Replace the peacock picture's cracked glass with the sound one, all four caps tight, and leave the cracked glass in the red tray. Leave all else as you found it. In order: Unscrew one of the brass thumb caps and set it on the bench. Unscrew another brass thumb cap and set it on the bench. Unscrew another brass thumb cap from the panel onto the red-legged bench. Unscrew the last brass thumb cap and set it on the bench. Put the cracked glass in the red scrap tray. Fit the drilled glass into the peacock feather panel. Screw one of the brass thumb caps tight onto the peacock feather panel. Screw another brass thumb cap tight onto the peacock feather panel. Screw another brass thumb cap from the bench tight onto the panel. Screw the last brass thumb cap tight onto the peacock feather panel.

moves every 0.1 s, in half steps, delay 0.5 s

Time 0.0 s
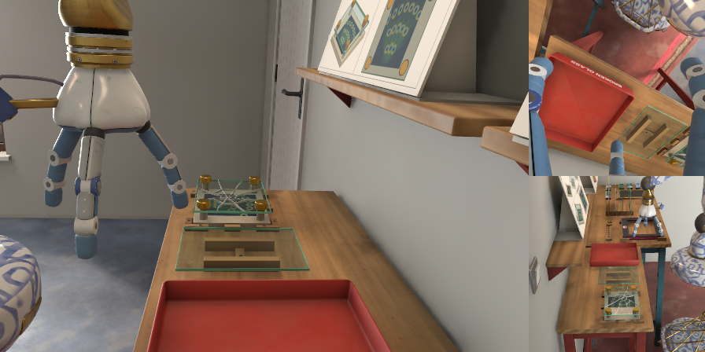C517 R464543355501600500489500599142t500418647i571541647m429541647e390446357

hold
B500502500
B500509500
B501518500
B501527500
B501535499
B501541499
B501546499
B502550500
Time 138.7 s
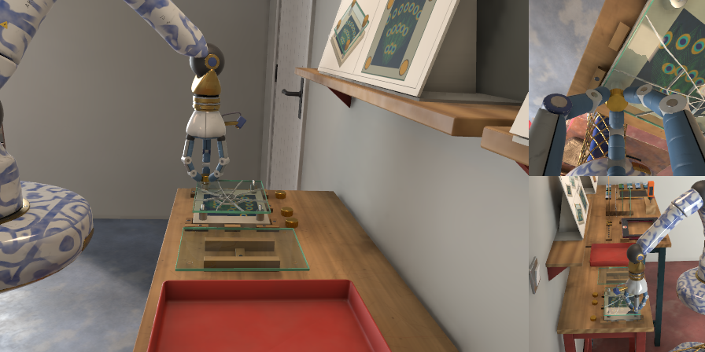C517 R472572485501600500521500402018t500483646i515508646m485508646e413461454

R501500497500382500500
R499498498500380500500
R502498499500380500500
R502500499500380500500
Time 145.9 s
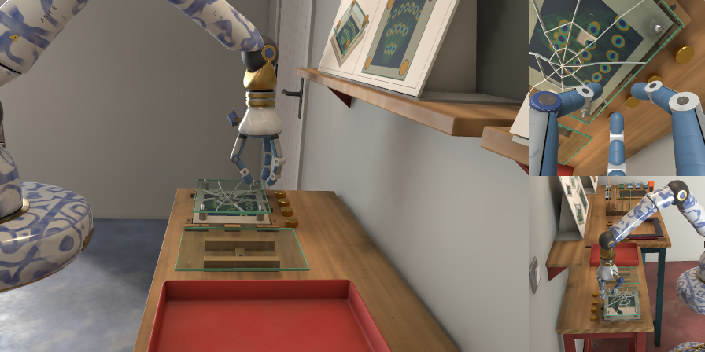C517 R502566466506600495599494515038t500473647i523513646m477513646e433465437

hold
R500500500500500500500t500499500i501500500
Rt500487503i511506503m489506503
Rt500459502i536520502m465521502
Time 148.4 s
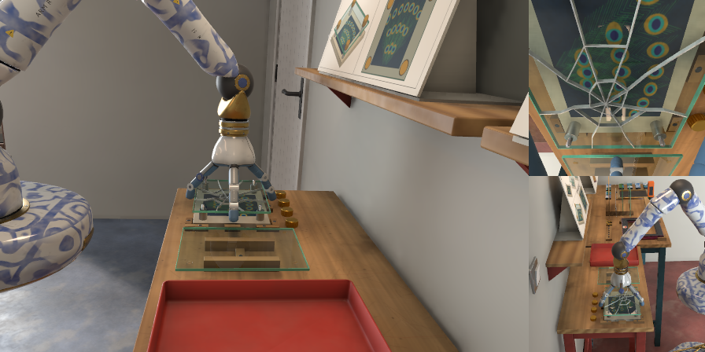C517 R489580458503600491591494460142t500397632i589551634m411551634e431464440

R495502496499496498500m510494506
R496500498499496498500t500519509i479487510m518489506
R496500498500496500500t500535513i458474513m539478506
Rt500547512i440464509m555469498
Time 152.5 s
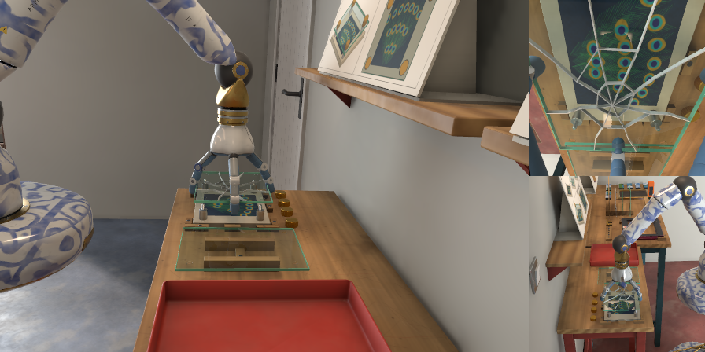C517 R488574457502600494593496464142t500413642i574557638m438538645e428461436

R526490394501450502500
R528496390500450500500
R528498387500450500500
R527498389500450500500
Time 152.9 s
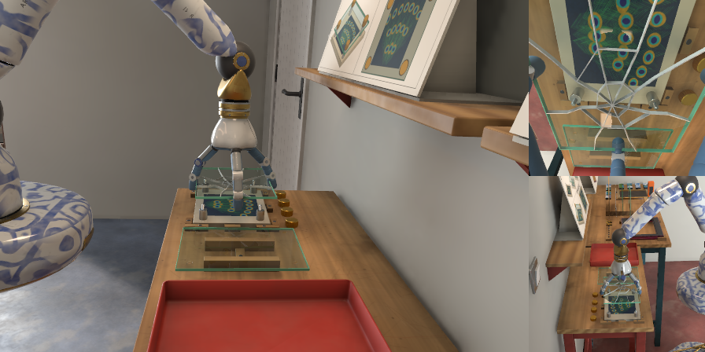C517 R490569449502600494595496470142t500413642i574557638m438538645e426459432

R527500389500448500500
R527498389500448500500
R528498390500450500500
R528498390500450500500
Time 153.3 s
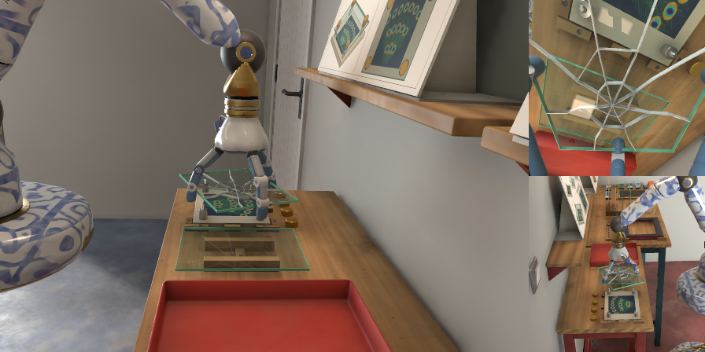C517 R496565426503600496600497505142t500413642i574557638m438538645e426458421

R527498389500450500500
R527498389499450498500
R527498389499450498500
R527498393499450498500
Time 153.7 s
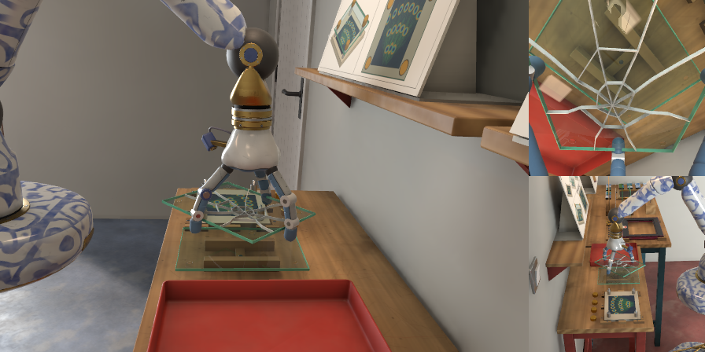C517 R500565405504600498593497538142t500413642i574557638m438538645e430460409

R525498400499454498500
R519498420499462498500
R513498441499472498500
R508498468499486498500
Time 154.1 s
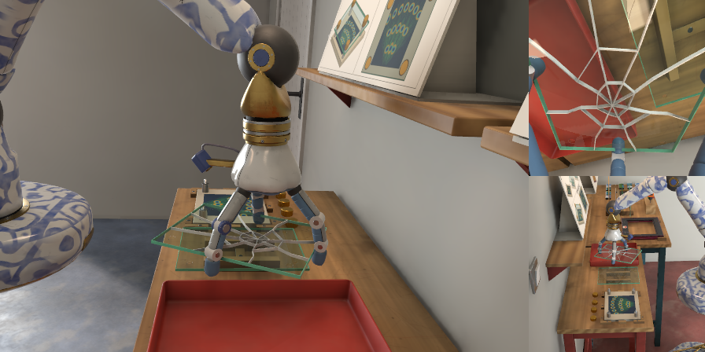C517 R507565379505600499569497572142t500413642i574557638m438538645e434465397

hold
hold
hold
R501522502498500501500
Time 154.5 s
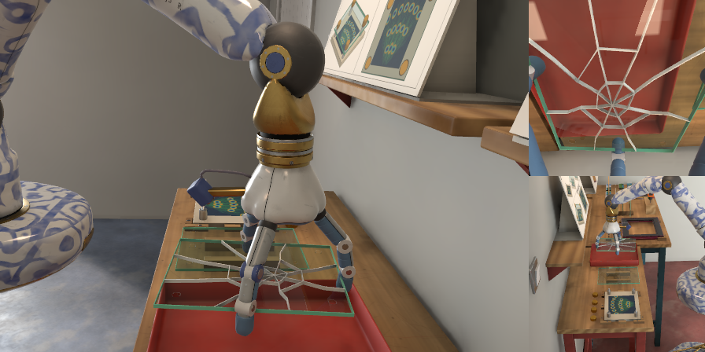C517 R512565358505600501541497591142t500413642i574557638m438538645e437473384

R501550502
R501564502
R498562501
R498546501
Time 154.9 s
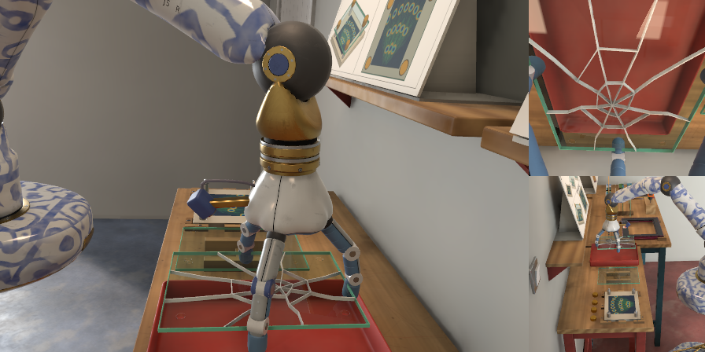C517 R513565353506600501536497593142t500413642i574557638m438538645e438475382

R498530501
R498514501
hold
hold
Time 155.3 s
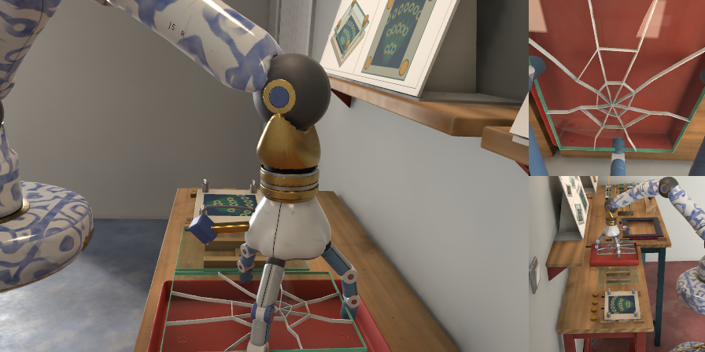C517 R513574354505600500535498593142t500413642i574557638m438538645e440478381

hold
Rt500518505i482485509m504497501
Rt500499500i500500501m500500501
R500500500i501500500m499500500
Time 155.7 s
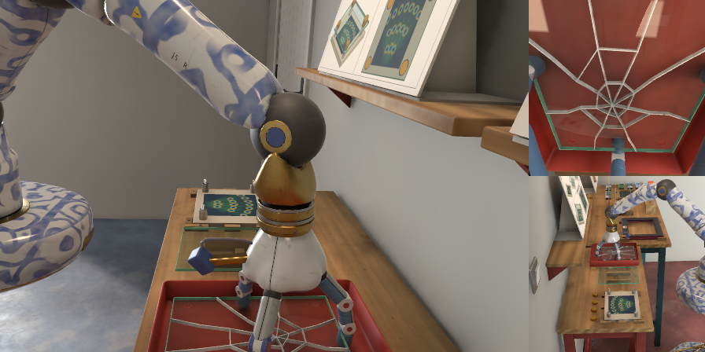C517 R513582354505600500535498593142t500413642i574557638m438538645e442481380

R500500500t500499500i502499499m500501500
Rt500499501i502499499m499501500
Rt500498500i503501498m498501500
Rt500497500i502501499m498501500
Rt500504503i505488503m491503499
Ri499485507
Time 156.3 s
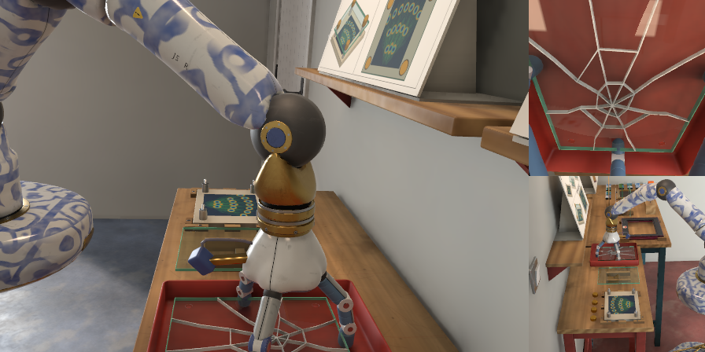C517 R513582354505600499535499594142t500411641i575560637m436539645e442481380

Rt500505503i497486508
R500498500i493493506
R500482500t500499499i498496503m495502498
R501462502t500491493i506501497m488506493
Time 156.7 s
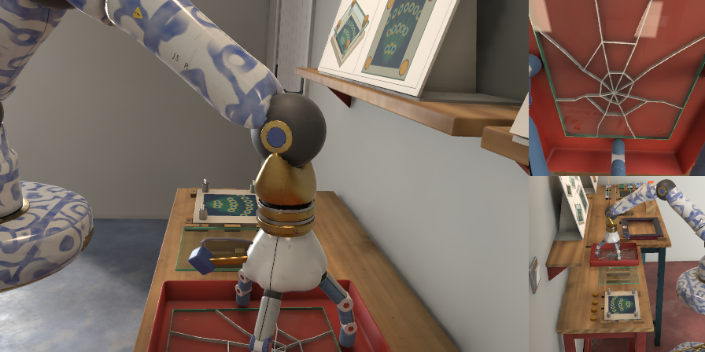C517 R513582354505600500535499593142t500410641i577559636m435540645e442481380

R499436513t500485488i512505491m485509489
R496424529t500487490i511506491m488507490
R490448562501500497500
R486480591501502497500
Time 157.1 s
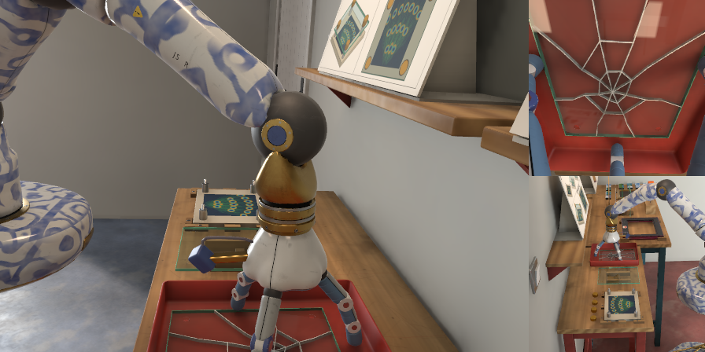C517 R513581354505600500536498593142t500411643i580549640m426543644e442481380

R484498606502502499500
R485500608502502499500
R485502608502502499500
R485502608502502499500
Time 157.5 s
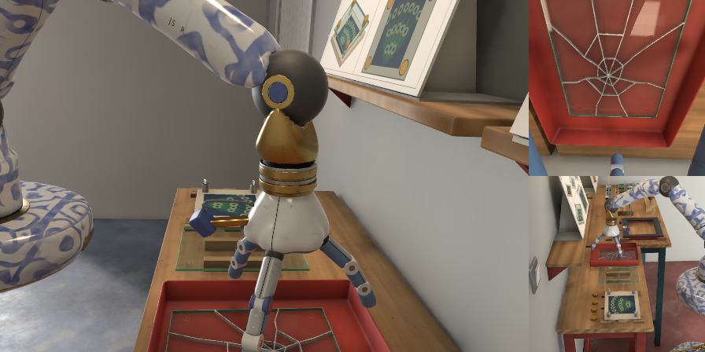C517 R512570357506600500536498593142t500399633i587551635m413550635e439475383

R485502608502504499500
R484502606
R485502596502502499500
R488500580
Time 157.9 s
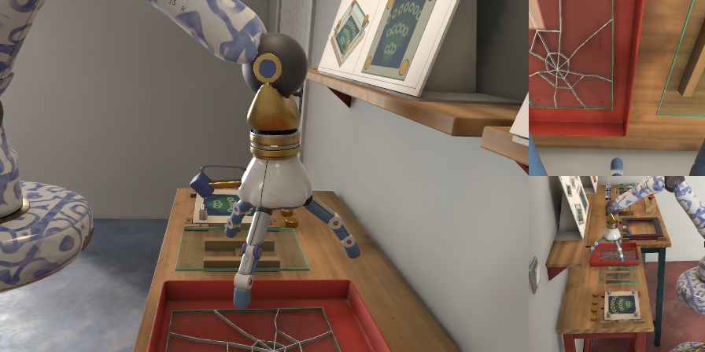C517 R510568375507600500537497593142t500396631i590552633m410552633e435467393

R495500547
R499500517503500501500
hold
hold
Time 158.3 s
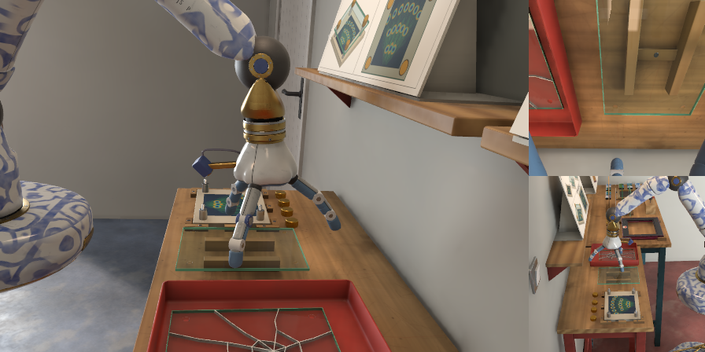C517 R507568401509600500539496592142t500396631i590552633m410552633e432463403

R499530498
R499562498
R502572499
R500558500
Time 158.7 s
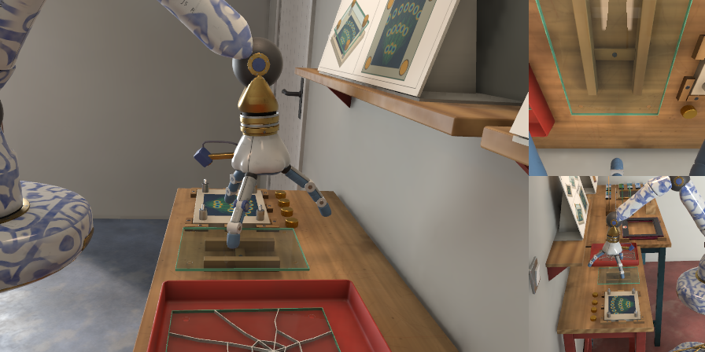C517 R506568412510600501539495592142t500396631i590552633m410552633e432461407

R500532500
R500512500
hold
hold
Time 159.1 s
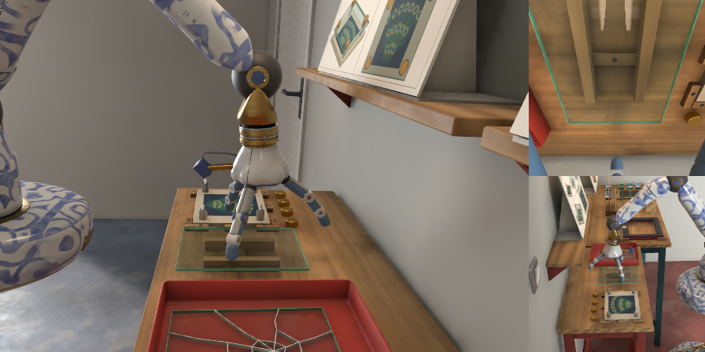C517 R505575412509600502539495592142t500396631i590552633m410552633e435464406

R499498498t500504503i498499501m503498502
Rt500509507i493496505m508496506
R499498498499498498500t500512510i490494508m511494509
R501500497t500511509i490494508m510494508
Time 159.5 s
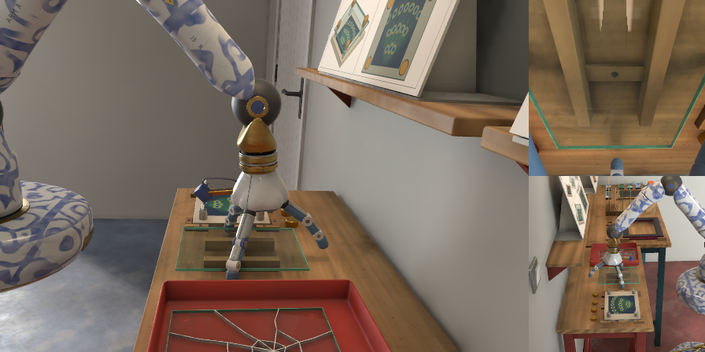C517 R506583412509600502539495592142t500396631i590552633m410552633e439467406

R502500499500496500500t500498498i499499501m510494508
R503502498500494500500t500500499i497497502
Rt500518508i478485511m520489507
R502500496t500536513i456473514m541476507
R501500497500498500500t500549512i440463509m557467499
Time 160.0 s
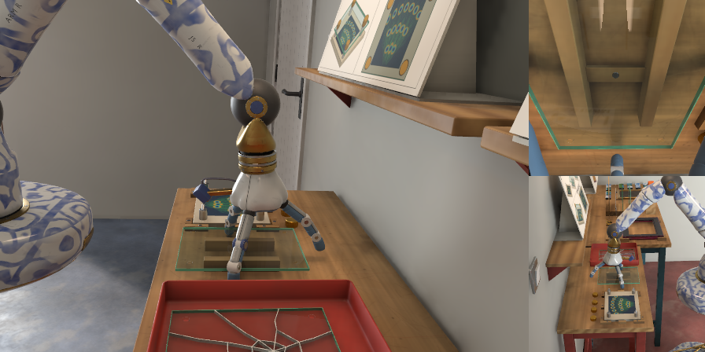C517 R505583412510600502539495592142t500403637i585550636m416549637e438467406

Ri444460508
R500502500t500545509i447458507
Rt500544509i449456507
Ri450456507m524486501
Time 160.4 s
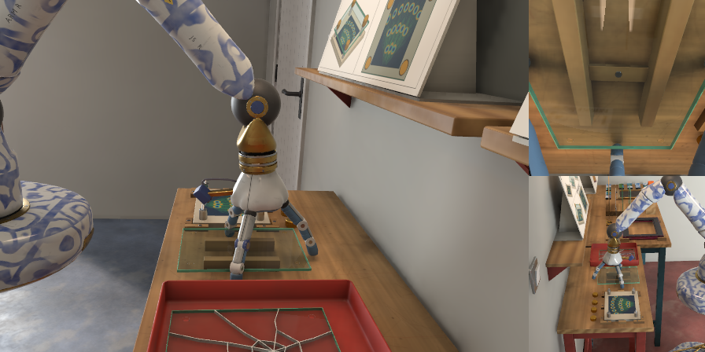C517 R506583411510600502536495593142t500404638i583550638m428542646e438467406

Rt500538510i469474511m501499499
hold
Rt500537509i471472511m505497500
Ri473468511m510494502
Rt500534508
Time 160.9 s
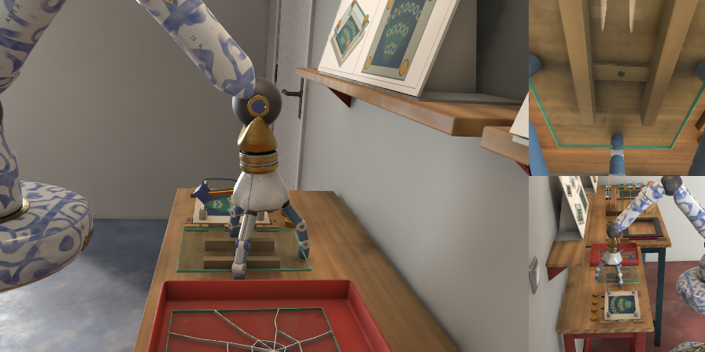C517 R506582411509600501536495593142t500409640i575552639m441535648e439467406

hold
hold
hold
hold
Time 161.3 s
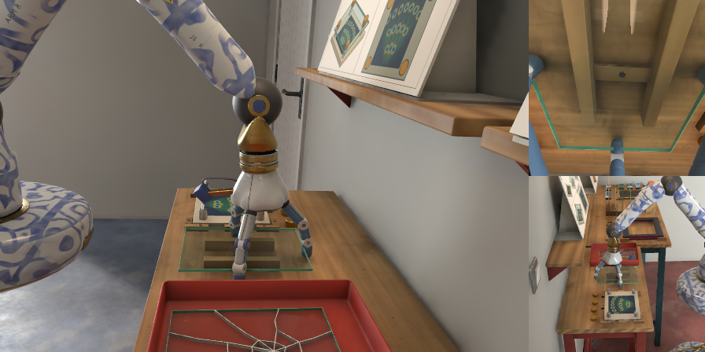C517 R506582410509600501535496593142t500412641i573557638m435538646e439467406

hold
R501500502502500499500
R501496502503500501500
R502494503501502502500
R501492502501502502500
R500488500501500502500
R501482497
R500478500
R500476500
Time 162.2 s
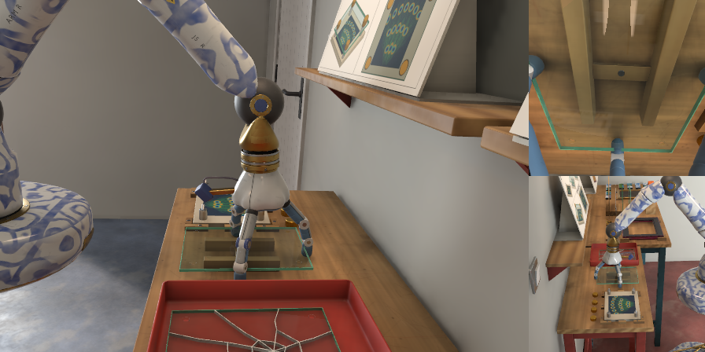C517 R506582411508600501535496593142t500412642i573557638m435538646e439467406

R500476500
R500484500499500503500
hold
hold
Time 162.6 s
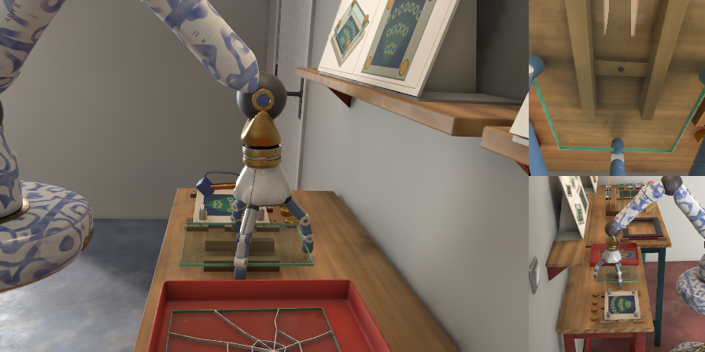C517 R506580411507600501536496593142t500412642i573557638m435538646e438467406

hold
R494478516500494500500
R488460539500484500500
R478456568498460501500
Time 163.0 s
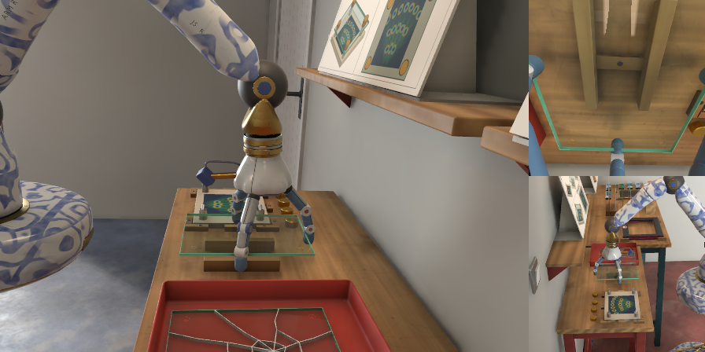C517 R506576411506600501536497593142t500412642i573557638m435538646e437465406

R474466587498436501500
R470480599499424503500
R468492603499422503500
R467498606501422502500
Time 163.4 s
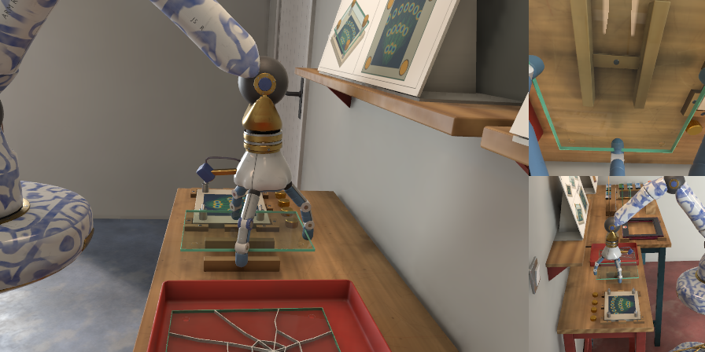C517 R505574413506600501533497594142t500412642i573557638m435538646e436465406

R467498606501422502500
R467498606500422500500
R467498606502422499500
R469502605503424501500
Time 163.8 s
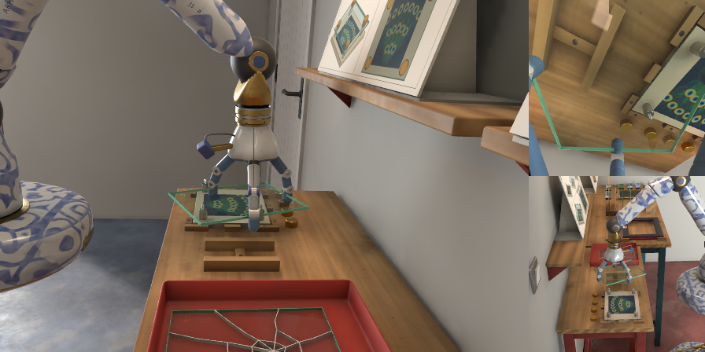C517 R500568432504600502487498599142t500412642i573557638m435538646e431461410

R470510596503428501500
R479526569502448499500
R488538537502470499500
R496528512
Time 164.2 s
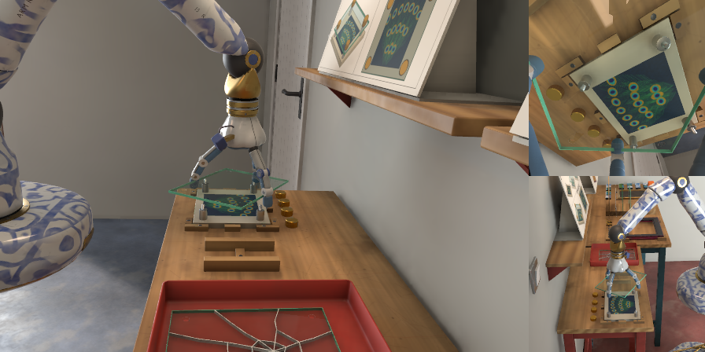C517 R493568455503600504434499575142t500412642i573557638m435538646e433462415

R499510503
R499498498500500500500
R499498498500500500500
hold
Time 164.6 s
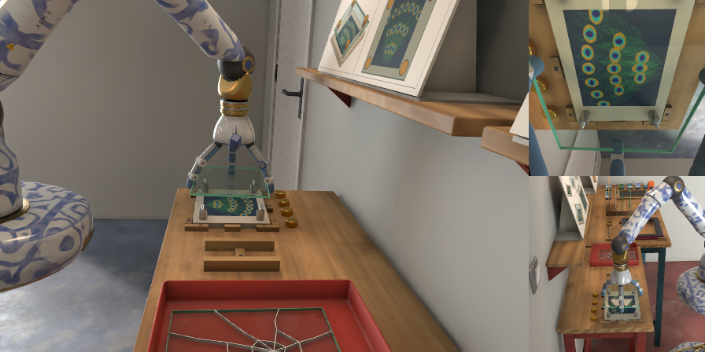C517 R488571472501600505409498541142t500412642i573557638m435538646e438466420

R501500497
R501502497499502498500
R501504497
R500504500
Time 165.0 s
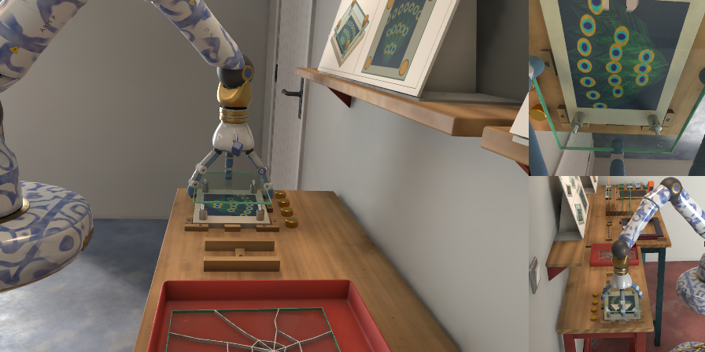C517 R487575474500600506406498535142t500412642i573557638m435538646e440468421

R500504500
R500504500
R499506498
R499508498
hold
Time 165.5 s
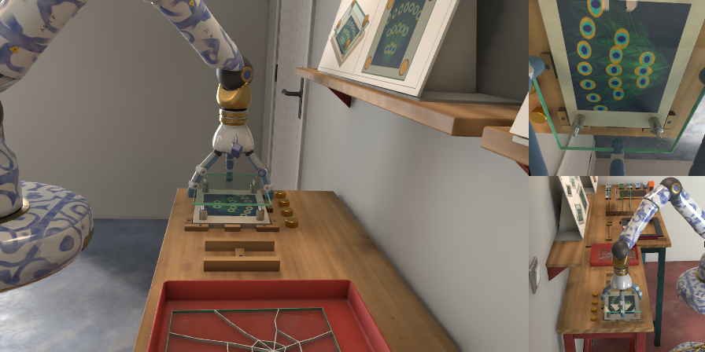C517 R488576473501600506407499536142t500412642i573557638m435538646e440468421

hold
hold
hold
R500502500
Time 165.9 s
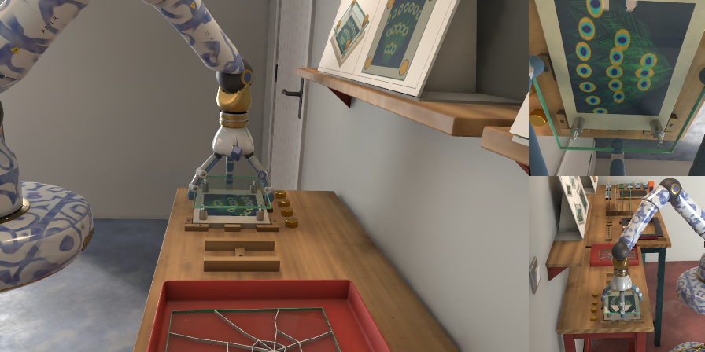C517 R488577473501600506407499536142t500412642i573557638m435538646e441468421

R500506500
R500506500
R500502500
R500500500
hold
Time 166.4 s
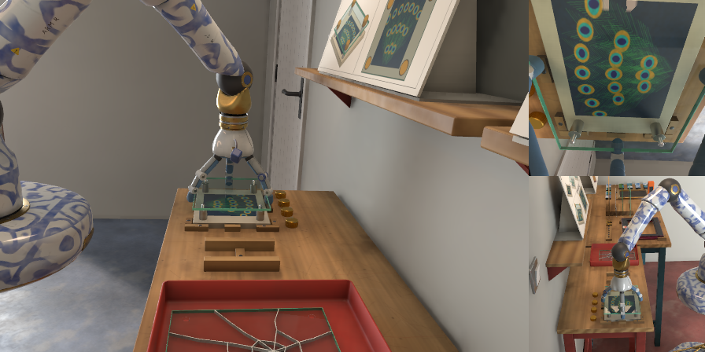C517 R488578473501600506407499536142t500412642i573557638m435538646e441469422

hold
R500500500t500516506i484486509m505497502
Rt500499500i500500501m500500501
Ri501500500m499500500
Rt500499500i501499499m499500500
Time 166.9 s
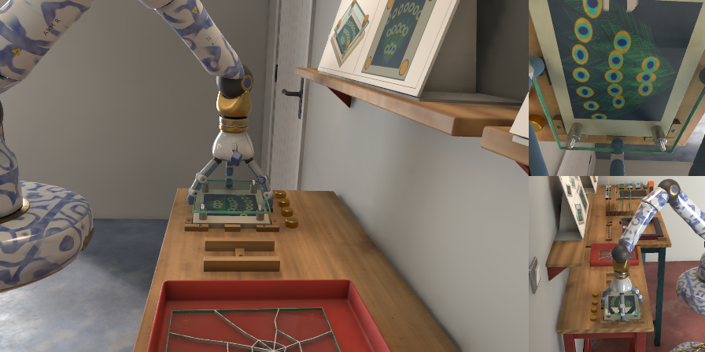C517 R488580473501600506407499536142t500412642i573557638m435538646e442469422

Rt500500501i501499499m499501500
R500498500t500499500i502500499m498501500
R500486500t500494496i513500495m490505497
R500470500t500490492i518502491m483509491
R497454499493500500500t500487490i516498493m480511488
R498448501488500501500t500492493i508496496m485508489
R499464503491500501500t500497497i503496500
R500486500
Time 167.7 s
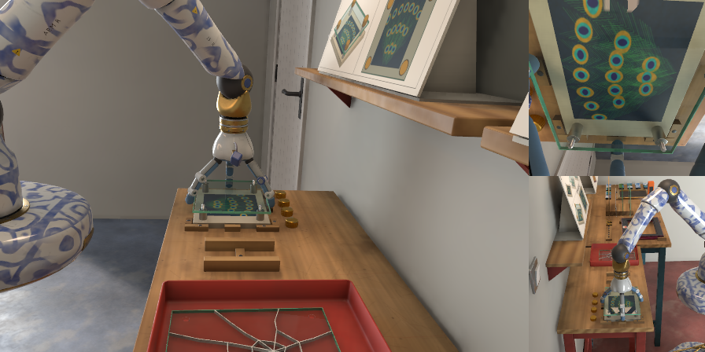C517 R488580473501600506407499536142t500408641i577559636m432540645e442469422

Ri501499499m499501499
Ri500499500
R500498500t500502502i498498502m503499502
R504486499t500507507i493496505m508495506
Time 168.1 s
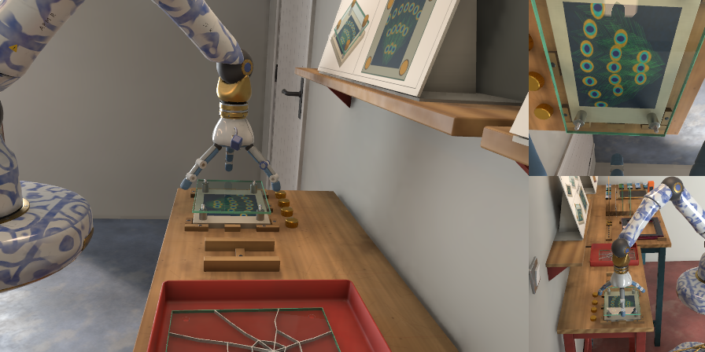C517 R488571473501600502407501536142t500396631i594558628m413550635e438466423

R510476501t500511509i489493508m511494508
R521478503499496498500t500512509i489494508m509494508
R531486503501492497500t500513508i491494507m510494507
R534494504501488497500t500511507i490494508m510494507
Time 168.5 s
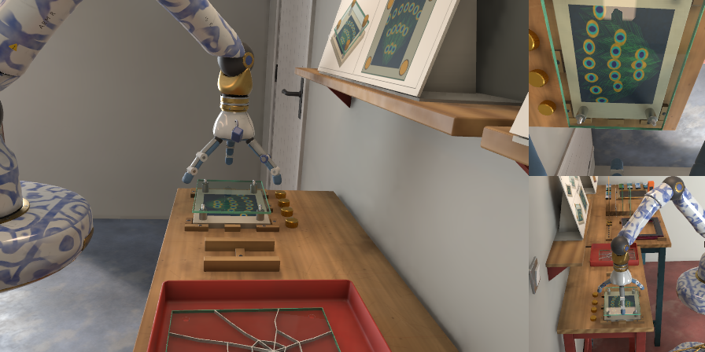C517 R488569473501600500407501536142t500396631i594555630m410552633e438466423

R533498502499486496500t500509505i489494508m511494505
R534500504501486494500t500508503i489494507m509495503
R537500504501486494500t500507501i489494504m509495501
R535500503499484496500t500505500i489494502m510494500
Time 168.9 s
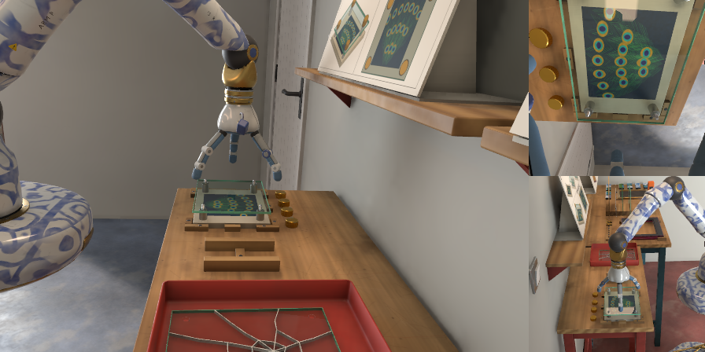C517 R491565474501600500406501535142t500408640i584549637m420546641e438466423

R535500503498484494500t500504500i490494500m510494500
R534500504500486493500t500504500i491494500m510494500
R535498506501486494500t500509500i491494500m510494500
R537500504499484496500t500509500i490494500m510494500
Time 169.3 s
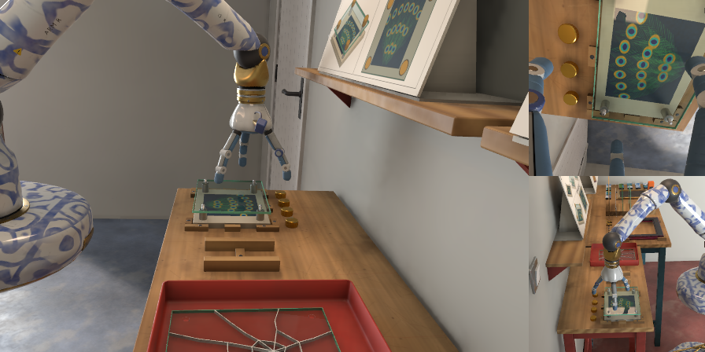C517 R498565474504600501403504525142t500420647i572542646m432539647e441469423

R535500503499484496500t500509500i490495500m510494500
R534504504499484496500t500508500i490495500m510494500
R531510503499486496500t500508500i490495500m510494500
R524520503499486496500t500509500i490494500m510494500
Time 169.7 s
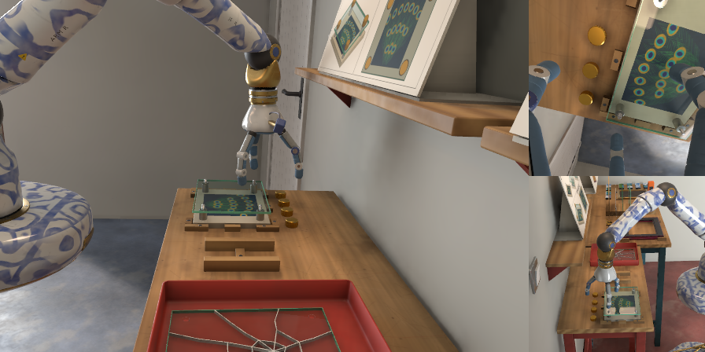C517 R505565475507600500401507516124t500425647i560535647m443533647e444472424

R516528502499484498500t500509500i490494500m510494500
R508532502499484498500t500510500i490494500m511494500
R503532501499486498500t500509500i490494500m511494500
R500520500t500510500i489494500m505498500
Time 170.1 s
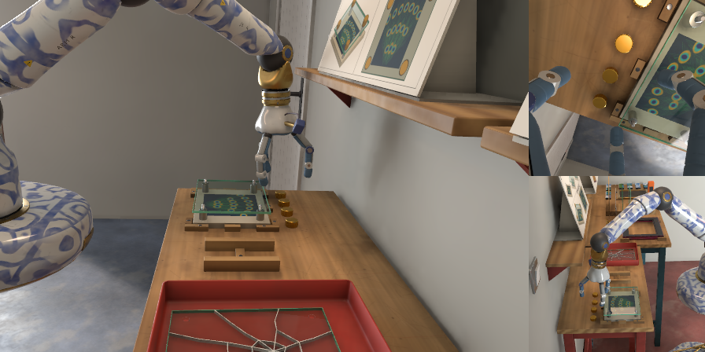C517 R513565476510600501401510504099t500436647i549528647m455526647e448476424

R499506498500498500500t500512500i494496500m504498500
R500500500t500512500i495497500m502499500
Rt500513500i497498500
Rt500505499i492495498m508495498
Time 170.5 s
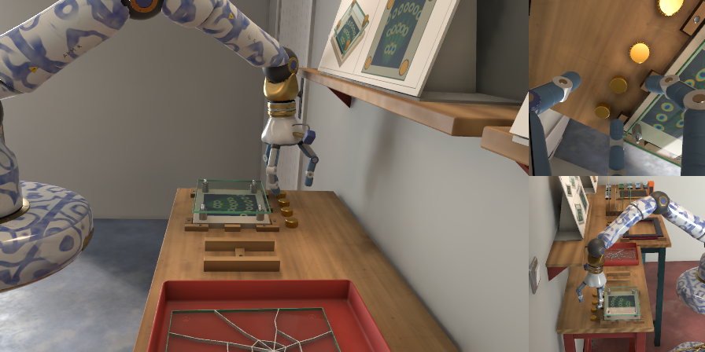C517 R517572476511599501401511491070t500449647i536521647m468518647e452481425

Rt500517494i475485489m525486489
R500512500t500505500i497498500m502499500
R500530500
R500536500t500497503
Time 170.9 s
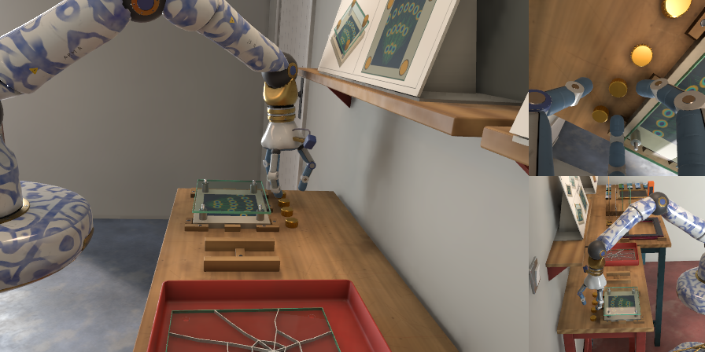C517 R517573476511599501401512489052t500461647i528516647m473516647e452482425

R499530498
R499518498
R500508500i501501500
hold
